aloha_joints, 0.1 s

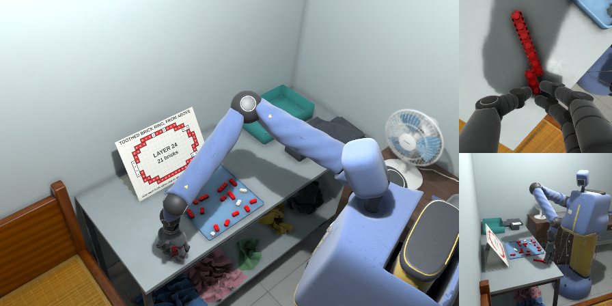R joints 112 -9 -121 94 -56 17 -8, 666 248 806, 3 -2 -100, -94 -35 -2, 8, tips 0 -18 176, 15 17 178, -15 9 177. Torso joints 595. Base. Camera -61 921 2320, 41 -59 -69, -80 -60 3
[1.948, -0.157, -2.113, 1.642, -0.970, 0.302, -0.137, 0.05, 0.000, -0.018, 0.176, 0.015, 0.017, 0.178, -0.015, 0.009, 0.177, 0.595, 0.000, 0.000, 0.000]

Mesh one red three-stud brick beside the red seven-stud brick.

[1.949, -0.161, -2.122, 1.643, -0.960, 0.301, -0.132, 0.03, 0.000, -0.016, 0.176, 0.015, 0.014, 0.177, -0.015, 0.009, 0.177, 0.596, 0.000, 0.000, 0.000]
